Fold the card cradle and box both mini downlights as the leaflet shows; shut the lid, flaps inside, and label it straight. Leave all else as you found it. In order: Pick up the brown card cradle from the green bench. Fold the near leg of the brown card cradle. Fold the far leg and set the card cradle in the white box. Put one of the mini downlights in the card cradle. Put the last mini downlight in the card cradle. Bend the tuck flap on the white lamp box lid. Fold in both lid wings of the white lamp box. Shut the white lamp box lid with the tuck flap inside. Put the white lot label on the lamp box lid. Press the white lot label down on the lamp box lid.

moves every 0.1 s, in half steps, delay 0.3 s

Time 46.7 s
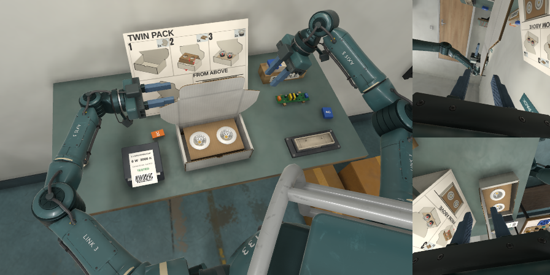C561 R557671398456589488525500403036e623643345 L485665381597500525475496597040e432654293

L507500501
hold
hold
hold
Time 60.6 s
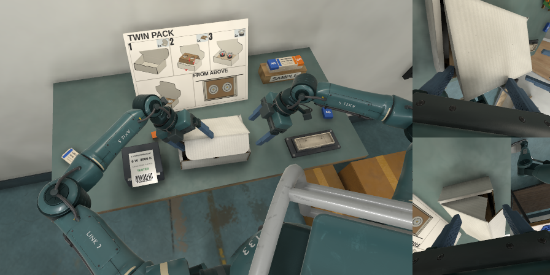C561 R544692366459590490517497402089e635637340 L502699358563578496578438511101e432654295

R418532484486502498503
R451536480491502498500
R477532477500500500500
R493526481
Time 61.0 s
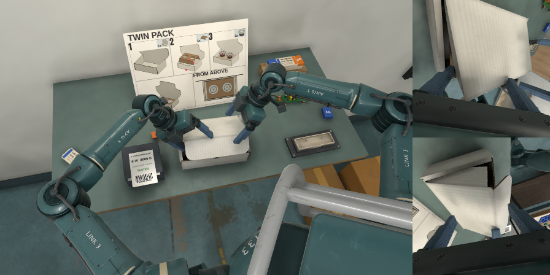C561 R525694365461590479517485403101e615638346 L502700359563578496578438511101e432654295

R501518487501500501487 L500500500500500500490
R501512499507500501500 L480478498504502501490
R500514506516500503482 L454446497513508503490
R500514506519500503500 L443446489530516505460
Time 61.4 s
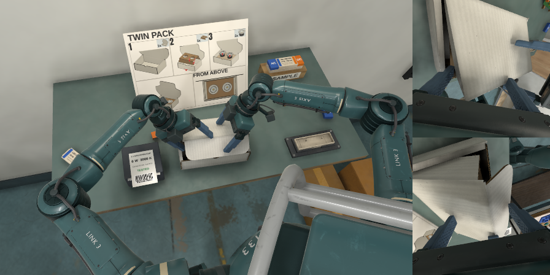C561 R522700361461590479517485403100e614640347 L501700359563578496578438511099e432654295

R500512503517500502493 L446478476546526509460
R499510507516500500500 L453506472553530510460e452496428
R499508504514500502493 L457512470556532509500
R499506507513500503500 L460514470556532509500
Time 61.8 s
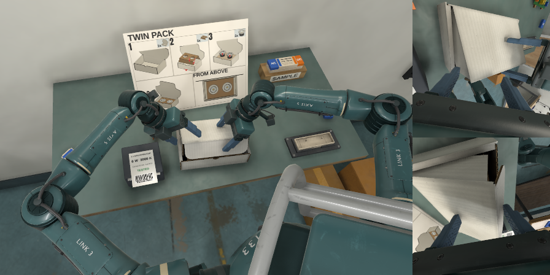C561 R522702362459591490517497401076e616640346 L492691356559580506580441490071e425650286

R499506507511498502493 L461514468557532511500
R499504510509500502500 L463514470556532509500
R501504508507500501500 L464512471554532508500
R501504508 L466512472551530508500
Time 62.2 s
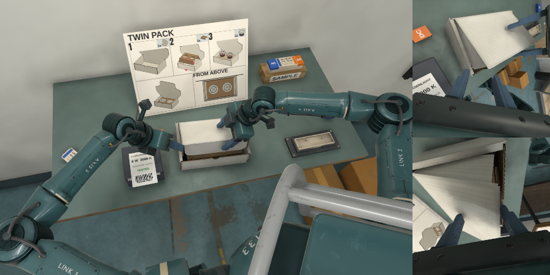C561 R521703363457590499517507402064e617639346 L483694349556579526578461451040e417651269

L469510475546526509500
L476508482534520506500
L484506488523514504500
L494502495511506502500
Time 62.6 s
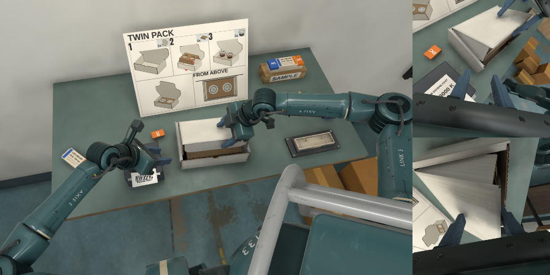C561 R521703364456590502517510402064e617639346 L476696343557570542567490426040e413652253

L499500499504502501500
hold
hold
hold
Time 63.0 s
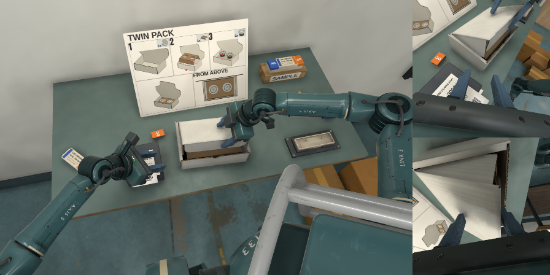C561 R521703364456590502517510402064e617639346 L474697341558567546562501421040e412652248

L500500500499500499500e501510499
Le503520497
L500502500e502526494
Le504528496
Le505530497
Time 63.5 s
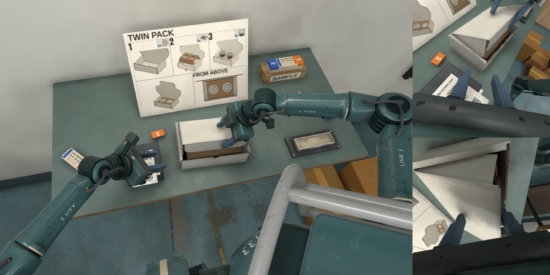C561 R521703364456590502517510402064e617639346 L473697341558567546562500421040e413654248

Le505532494
Le507534495
L499500501e508538494
Le511540496
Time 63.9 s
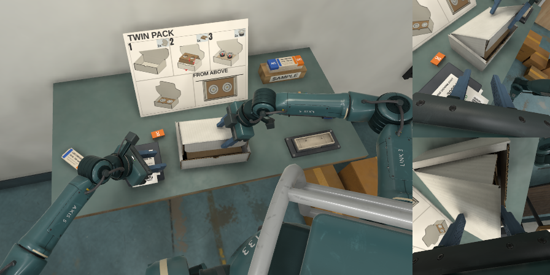C561 R521703364456590502517510402064e617639346 L473697341559567546562500421040e414660247

Le513542498
Le515548498
L499502501500498500500e520552499
Le526558501
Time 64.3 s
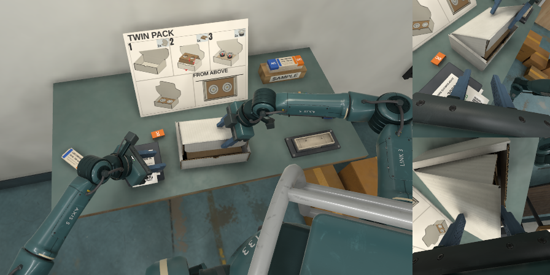C561 R521703364457590502517510402064e617639346 L473697341559567545561500421040e415666246

Le530560502
hold
hold
L499500501
